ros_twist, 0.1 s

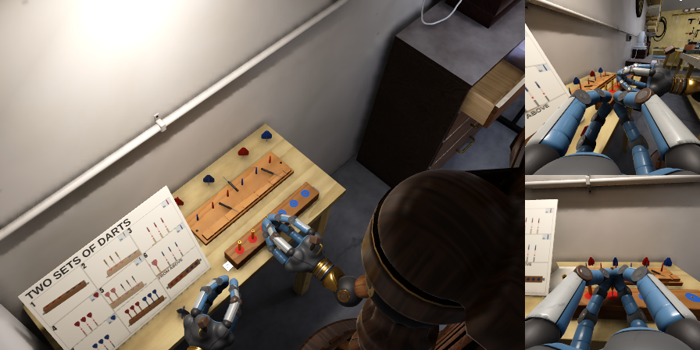R 504 35 92, 100 5 5, 7 -69 -72, 2, tips 0 -11 178, 11 0 178, 1 11 178, -11 -1 178. L 444 247 110, 43 -90 -2, -63 -31 71, 13, tips 0 16 179, 16 0 179, 0 -17 179, -16 0 179. Base. Camera 46 575 1431, 37 -40 -84, -70 -71 3

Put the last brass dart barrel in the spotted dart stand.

right_twist: {linear: {x: 0.004, y: -0.001, z: -0.038}, angular: {x: 0.00, y: 0.00, z: 0.00}}
right_gripper: {position: 0.000}
right_thumb: {thumb_x: 0.000, thumb_y: 0.000, thumb_z: 0.000}
right_index: {index_x: 0.000, index_y: 0.000, index_z: 0.000}
right_middle: {middle_x: 0.000, middle_y: 0.000, middle_z: 0.000}
right_ring: {ring_x: 0.000, ring_y: 0.000, ring_z: 0.000}
left_twist: {linear: {x: 0.000, y: 0.000, z: 0.000}, angular: {x: 0.00, y: 0.00, z: 0.00}}
left_gripper: {position: 0.013}
left_thumb: {thumb_x: 0.000, thumb_y: 0.000, thumb_z: 0.000}
left_index: {index_x: 0.000, index_y: 0.000, index_z: 0.000}
left_middle: {middle_x: 0.000, middle_y: 0.000, middle_z: 0.000}
left_ring: {ring_x: 0.000, ring_y: 0.000, ring_z: 0.000}
cmd_vel: {linear: {x: 0.000, y: 0.000}, angular: {z: 0.00}}
